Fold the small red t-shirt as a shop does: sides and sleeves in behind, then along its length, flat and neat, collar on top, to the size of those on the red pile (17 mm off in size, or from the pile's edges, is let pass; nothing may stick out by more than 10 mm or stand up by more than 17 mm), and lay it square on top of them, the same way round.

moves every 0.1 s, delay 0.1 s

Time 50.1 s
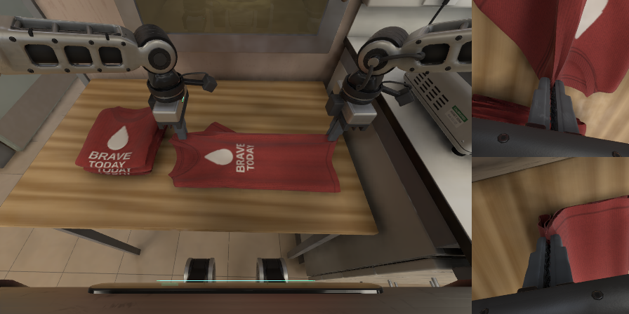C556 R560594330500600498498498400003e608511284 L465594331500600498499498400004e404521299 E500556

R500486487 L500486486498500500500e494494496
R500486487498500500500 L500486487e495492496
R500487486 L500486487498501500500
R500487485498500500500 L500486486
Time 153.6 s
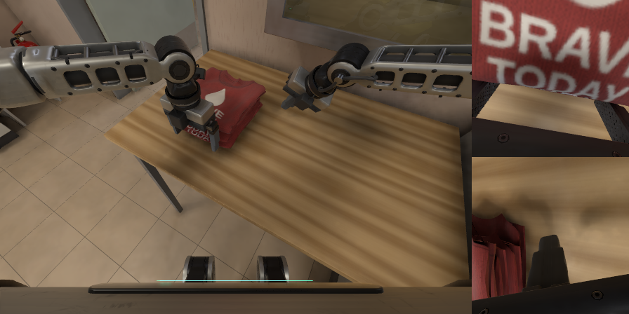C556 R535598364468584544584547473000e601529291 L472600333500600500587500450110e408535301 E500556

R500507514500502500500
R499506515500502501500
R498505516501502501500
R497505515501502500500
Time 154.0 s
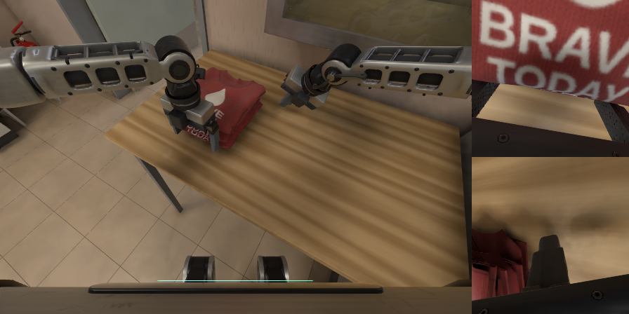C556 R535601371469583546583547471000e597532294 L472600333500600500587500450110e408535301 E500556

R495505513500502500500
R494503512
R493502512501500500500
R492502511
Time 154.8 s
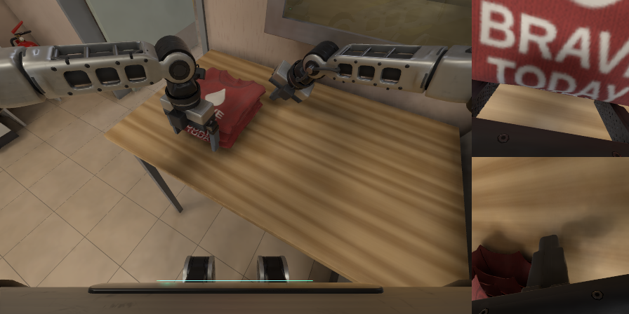C556 R528603381469583547583548470000e586535301 L472600333500600500587500450110e408535301 E500556

R487501510501500499500
R487501509
R487500508
R488500508
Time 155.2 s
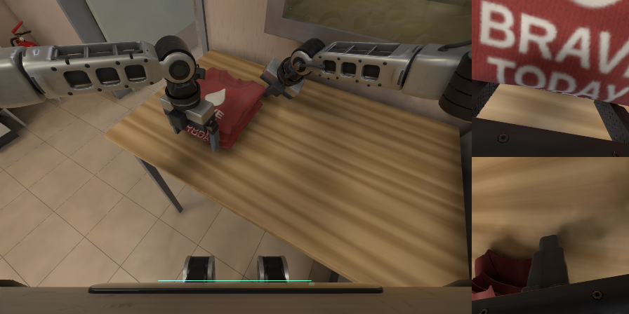C556 R522603385470582548583547471000e579536304 L472600333500600500587500450110e408535301 E500556

R488500507
R488500506
R488500506
R489501506
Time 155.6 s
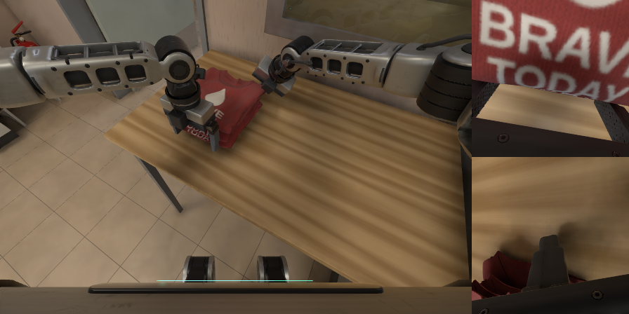C556 R517603388470582548583547471000e573537305 L472600333500600500587500450110e408535301 E500556

R490501506
R490500506
R490499505
R490500505
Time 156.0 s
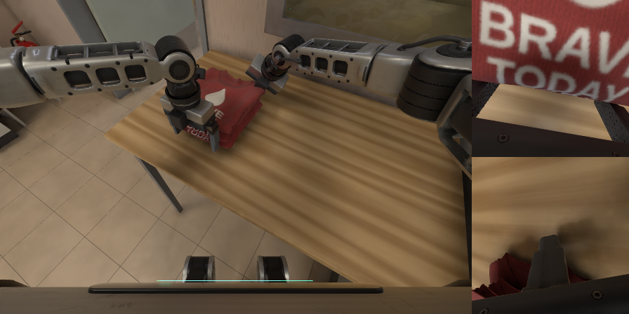C556 R512603391470583548583547471000e567538307 L472600333500600500587500450110e408535301 E500556

R491500505
R492500505
R493500504
R493500503
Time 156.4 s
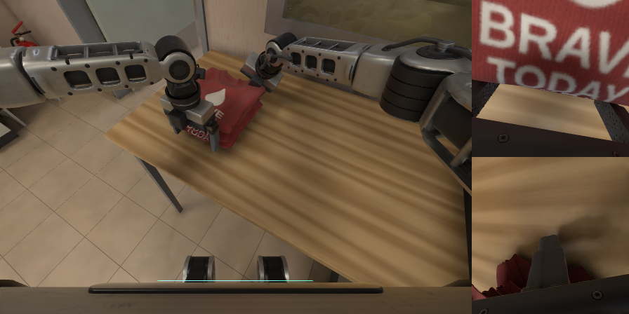C556 R509603393470582548583547471000e562539307 L472600333500600500587500450110e408535301 E500556

R496500501499500500500
R498500499498500501500 L500500501
R499500498
R499500497499501501500
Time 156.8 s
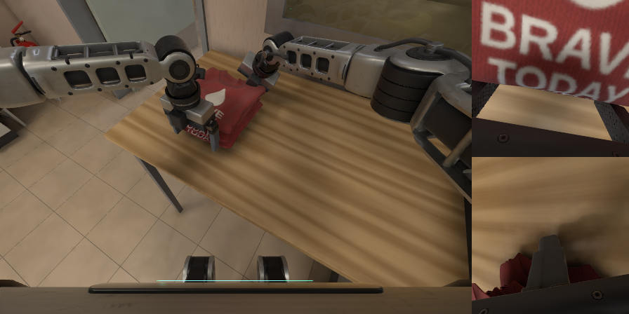C556 R507603393469583546583548470000e560540307 L472600333500600500587500450110e408535301 E500556

R499500497498500501500
R499500498498500501500
R498501498498500501500 L501500501
R498501497
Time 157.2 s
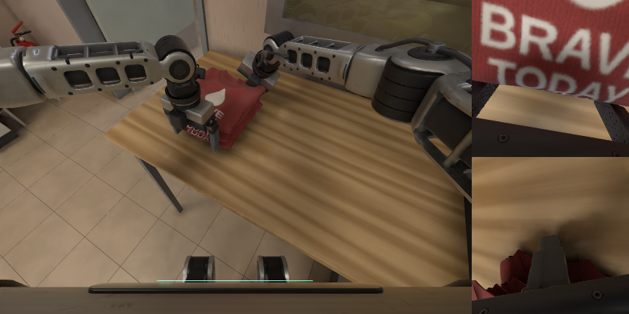C556 R507603392468584544582548468000e560540307 L472600333500600500587500450110e409535301 E500556

R498501496498500501500
R497501496498500501500
R497501497498500501500
R497501496498499501500 L500500501
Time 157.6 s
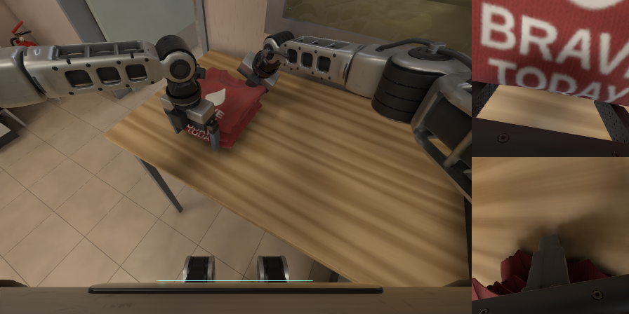C556 R506604391467584543581548467000e560540307 L473600333500600500587500450110e409535301 E500556

R498500496498499501500
R498500496498500501500 L501500501
R497500497498500501500
R497500497498500501500
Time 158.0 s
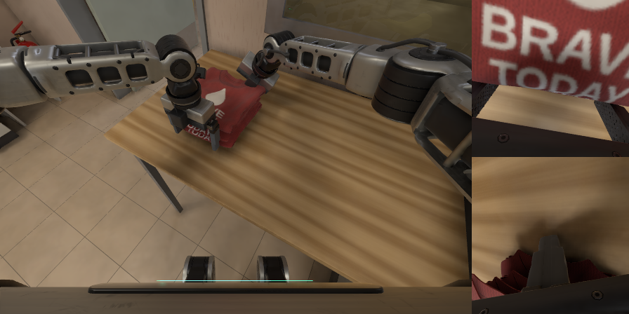C556 R506604390466585540580549466000e560540307 L473600333500600500587500450110e409535301 E500556

R498500497498500501500
R498501497498500501500 L500500501
R498501497498500501500
R498501496
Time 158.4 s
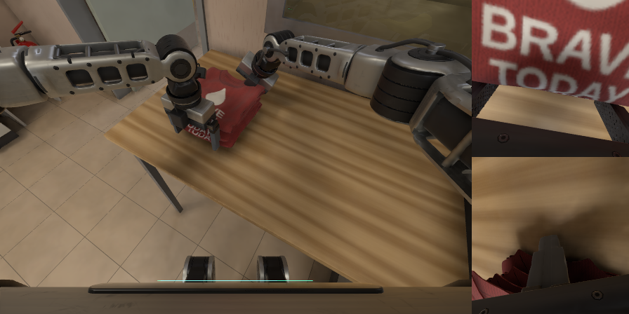C556 R505604389465586538580549464000e560540307 L473600333500600500587500450110e409535301 E500556

R498500496498499501500 L501501501
R498500497498500502500
R497501497498500502500
R497501496
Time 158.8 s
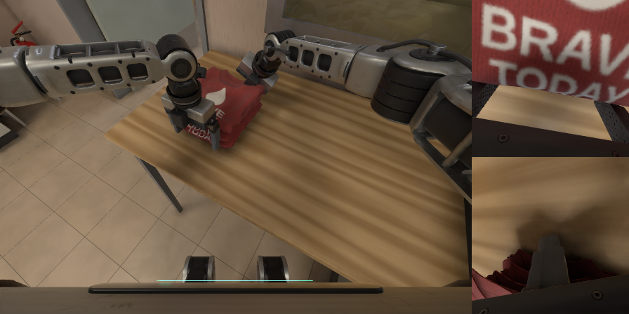C556 R505604388463586536579550463000e560540307 L473600334500600500587500450110e409535301 E500556

hold
hold
hold
hold
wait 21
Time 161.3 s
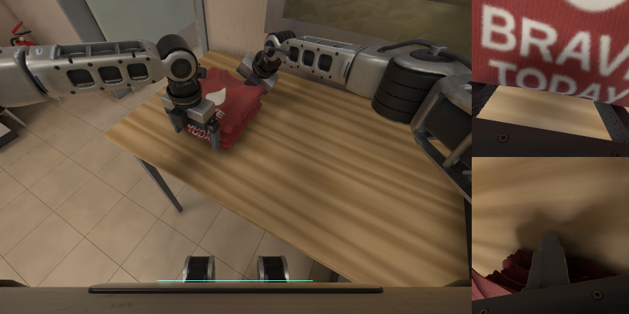C556 R505604388463586536579550463000e561540307 L473600333500600500587500450110e409535301 E500556

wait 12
R499500501501499499500
R501500504503499498500
R503499507505500497500
R505499508506500497500
R505499508505500497500
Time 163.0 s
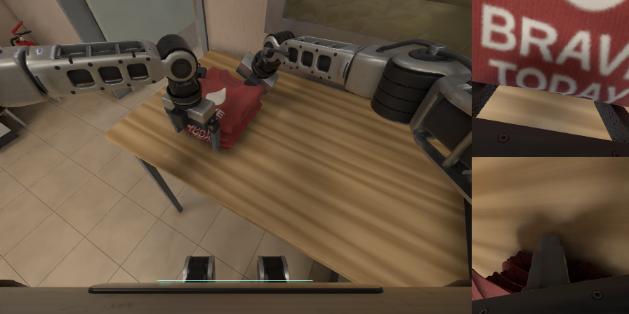C556 R505603389466585540580549466000e561540307 L473600334500600500587500450110e409535301 E500556

R506500507505500497500 L501500501
R505499506504500498500
R504500504503501499500 L500500500
R504500502502501499500
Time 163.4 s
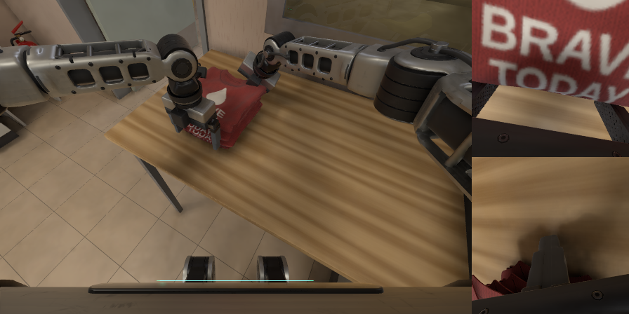C556 R508603392469583546582548469000e561539307 L473600334500600500587500450110e409535301 E500556

R505500500501500499500
R508499498
R511500495
R514500493501500500500 L498500498
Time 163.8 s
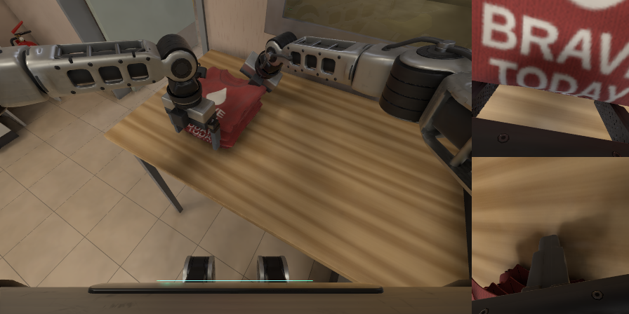C556 R510603392470583547583548470000e565539307 L473600334500600500587500450110e409535301 E500556

R515500493 L497500495
R516500492 L497499493
R516500492 L496498493
R516499492500500499500 L496497494
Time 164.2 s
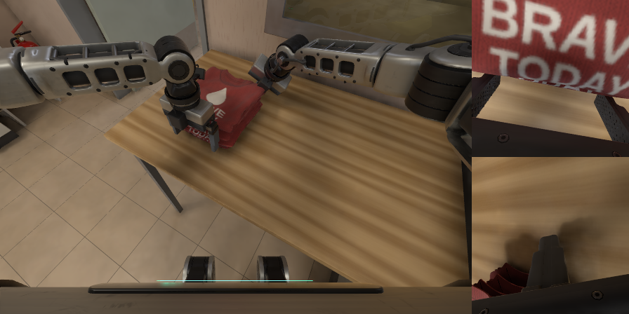C556 R517603388470582548583548470000e574537305 L472599331500600500587500450110e407535300 E500556

R515499491 L497497494
R514500490e517493495 L497497494
R514500490 L497497495
R513498490 L497496496
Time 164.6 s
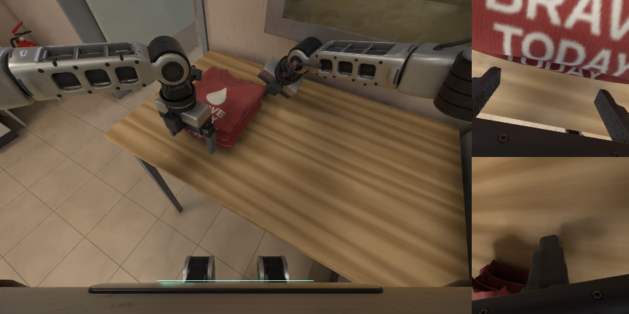C556 R523603384470583548583547470000e582535303 L470598329500600500587500450110e405535299 E500556

R513498489499500501500 L498494497500501500500
R513498487 L498493497
R513498487 L497492497501502500497
R511497487 L497491497501502500500
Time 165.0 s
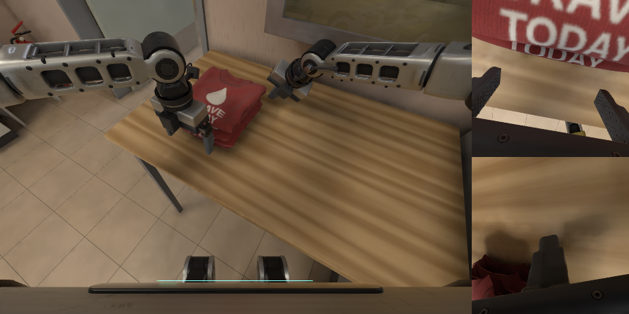C556 R529602379470583547582548470000e590533299 L469595327500600500586500450110e403533298 E500556

R510497488499500500500 L497490497501503500500
R509497488 L497489498501503500500
R508496488499499500510 L497489498500503500495
R506495487499499500507 L497488499500504499500
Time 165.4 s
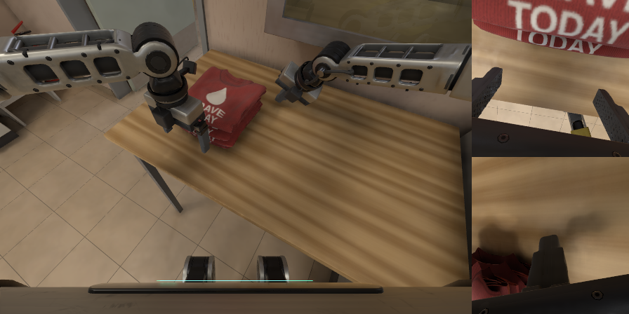C556 R533600374470583547583548469000e596531296 L468591326500600502584501446102e401531297 E500556

R505494486499498499509 L498488499501504499500
R503492484499498498500 L498488499501504500500
R502491484498497498511 L498489500501505500495
R502491484498497498500 L498490500501505500500
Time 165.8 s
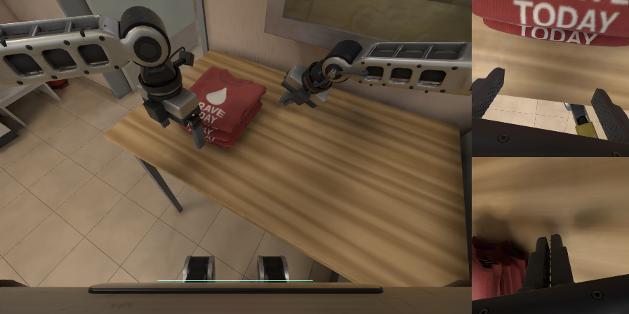C556 R535597367470584545584546471004e600529293 L467586326501600503580501441097e400529296 E500556

R501491485499496498517 L499490501501505500496
R501491485499496497500 L499490501501507500500
R500491486498496497506 L499491502500508500495
R499490487498496497500 L499491502500509500500
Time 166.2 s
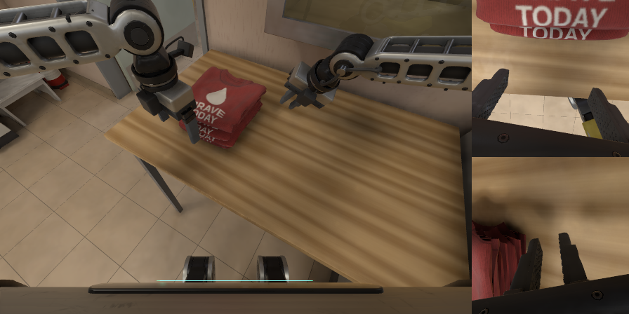C556 R536593360471586541587542475027e603526290 L466581326502600504574501433088e399527296 E500556

R498490488499496498506 L500490502501510500495
R499490488499495497500 L499489503501511500500
R499489489499495497508 L499490503501512500495
R499489489499494497500 L500491504501512500500
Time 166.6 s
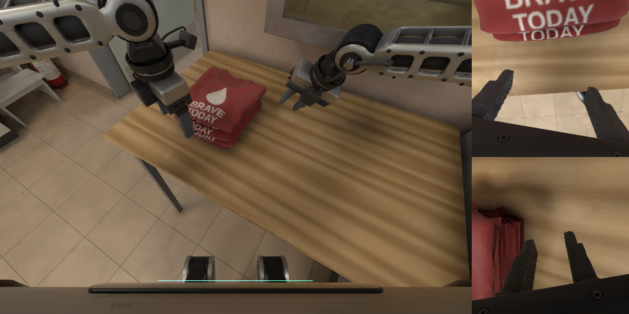C556 R535589355472588538591538480041e605523289 L466577328503600505563502422078e399525296 E500556

R498489489499494496507e499489500 L500491504501512500495
R498489490499494496500 L500491504501513501500
R498489490499493496508 L500492504501513501495
R499489491499493496500e501497499 L502492504502514500500e501493500
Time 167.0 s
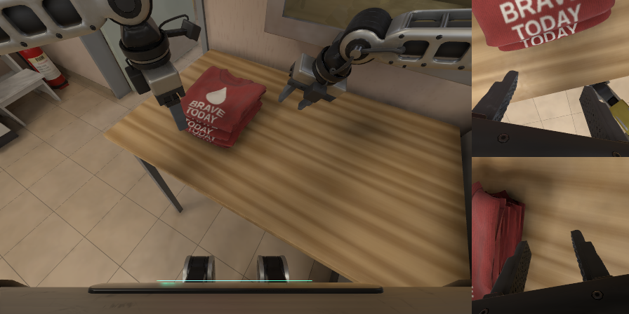C556 R535584351473590534594533487048e605519288 L466573329503600506549503413073e399524296 E500556

R498490490498493496508e499493500 L502493503502514500495
R498490490498492496500 L501494503501513501500
R497489491499492496507 L501496504501513501496
R497490492499492496500 L502496504501512500500
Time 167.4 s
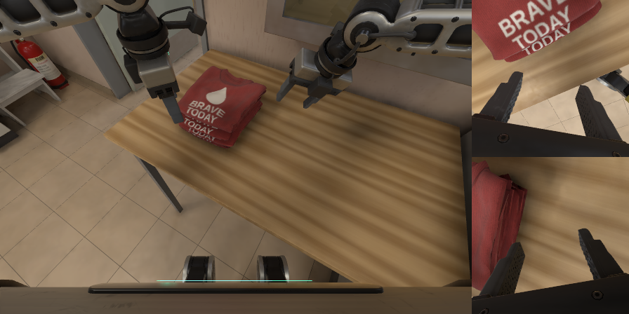C556 R534579346475592529596526499071e605516288 L467570331504600507528506404059e400522296 E500556

R497491492499492496506 L502497504501512500497
R496491492499492496500 L502497504501512501500
R496491492499492496505 L502498504502512501496
R496492493499492496500 L502498504502511500500
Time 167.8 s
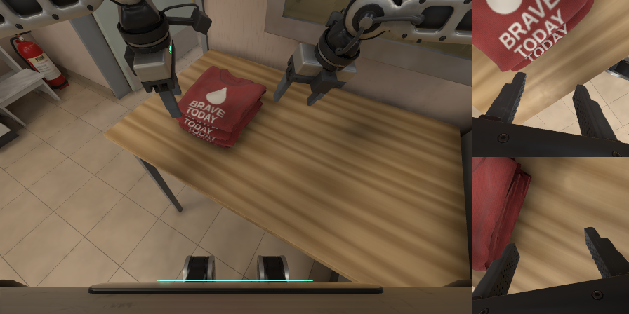C556 R532575343478594525597520510082e603513289 L468568332504600508509508401052e401521297 E500556

R496493493498492496506 L503498504501511500497
R496493494498491496500 L503498505501511501500
R496493494499491497504 L504498505501511501497
R495494494499491497500 L504498505501511501500
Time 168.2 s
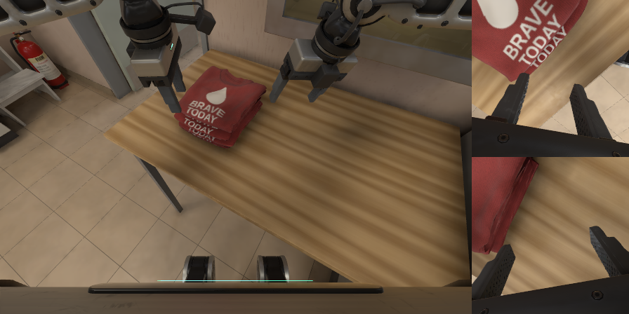C556 R530572340480596520596515523092e602511290 L469568334505599509492510401046e402521298 E500556

R495494494498491496505 L503498505502511500500
R495495495498491496500 L503499505502510500500
R495495495499491497504 L504499505501510501495
R495495495499491497500 L504499505501510501500
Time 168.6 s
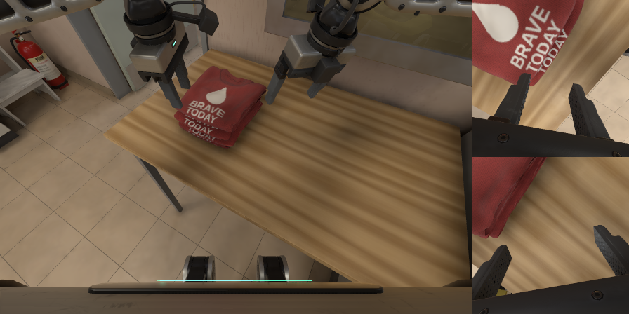C556 R528569337483597515593511536101e599510292 L470567337506599510476512404041e404521299 E500556

R496495495498491497503 L504499505501509501500
R495495496498491497500 L503500505501509500500
R495496496499492498503 L503500505502509500497
R496496496499492498500 L503500504502508501500
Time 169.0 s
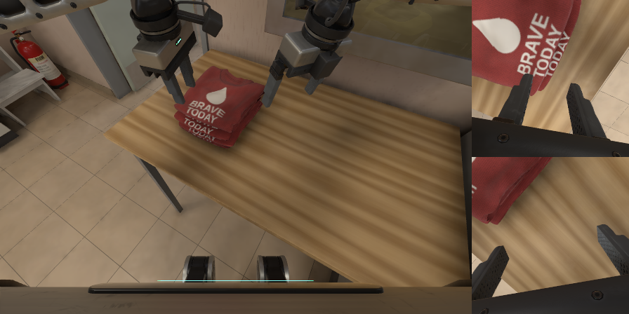C556 R526567335485598511587508548107e596508293 L472567339507599511463513408038e405521300 E500556

R497497496498492497503 L504500504501507501500
R496497497498493498500 L504500504500507501500
R496497497499494498500 L502500503501506500500e502497501
R498498498500496499500 L501500501501504500500
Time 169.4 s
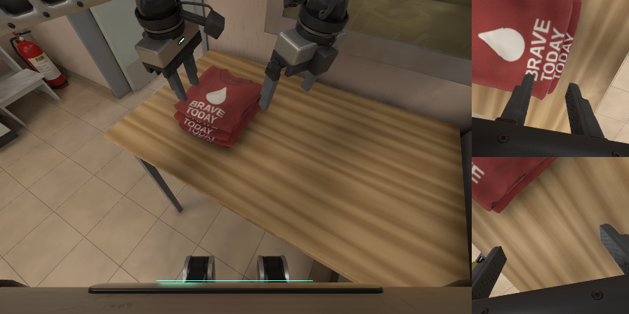C556 R524565334487599507582506557110e594508295 L474567340507599512452513413038e407521300 E500556

hold
hold
hold
L501502500501499499500
